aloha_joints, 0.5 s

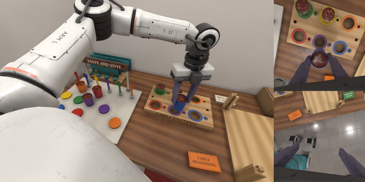R joints 156 55 -112 114 -44 106 -122, 300 -250 386, 0 0 -100, 0 -100 0, 128. L joints 108 29 -111 84 -72 81 -82, 518 155 153, -1 0 -100, 73 -68 0, 53. Torso joints 371. Base. Head 43 42. Camera 131 57 526, 54 50 -67, 68 -74 0
[1.890, 0.502, -1.934, 1.470, -1.262, 1.406, -1.430, 0.41, 2.716, 0.957, -1.962, 1.983, -0.766, 1.851, -2.129, 1.00, 0.371, 0.000, 0.000, 0.000, 0.743, 0.740]

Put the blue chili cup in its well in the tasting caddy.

[1.746, 0.181, -1.903, 1.001, -1.263, 1.410, -1.551, 0.39, 2.717, 0.956, -1.961, 1.984, -0.764, 1.851, -2.127, 1.00, 0.371, 0.000, 0.000, 0.000, 0.743, 0.740]
